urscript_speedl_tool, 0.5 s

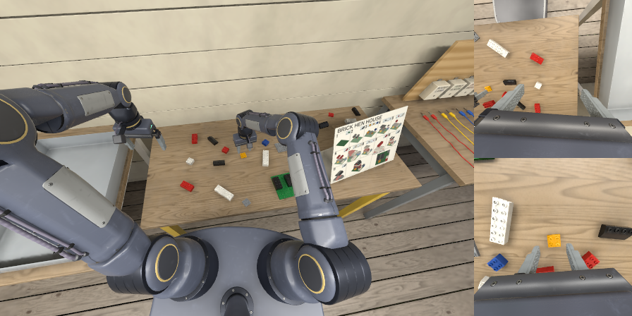R 39 775 565, 0 100 0, -96 0 -28, 50. L -333 528 400, 0 100 0, -100 0 2, 110. Base. Camera 835, 0 84 55, 100 0 0

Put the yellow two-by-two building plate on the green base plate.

speedl(in_tool([-0.003, 0.003, 0.075, 0.00, 0.00, 0.00]), a=5) # right
rq_move(138) # right
speedl(in_tool([0.000, 0.000, 0.000, 0.00, 0.00, 0.00]), a=5) # left
rq_move(0) # left
set_base([0.000, 0.000, 0.000])
